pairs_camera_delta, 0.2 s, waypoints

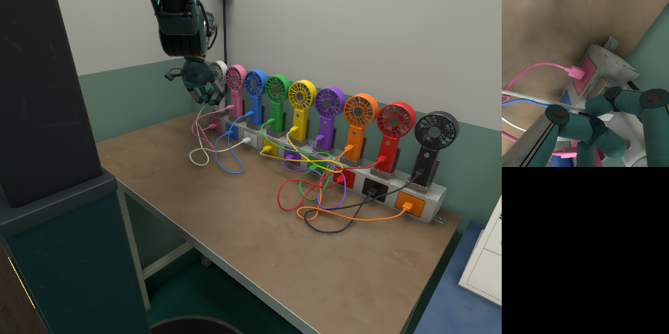R -130 -190 996, 23 69 69, 64 -64 42, 15, tips 0 29 104, 8 5 131, -8 5 131. Base. Camera 439, 1 -86 -50

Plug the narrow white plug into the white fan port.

position x=+1 y=+0 z=+0 rotation rx=-0.1 ry=+0.0 rz=+0.1 grip=+24 thumb thumb_x=+0 thumb_y=+1 thumb_z=+1 index index_x=+15 index_y=+9 index_z=+10 middle middle_x=-15 middle_y=+8 middle_z=+10 | base forward=+0 left=+0 turn_left=+0.0
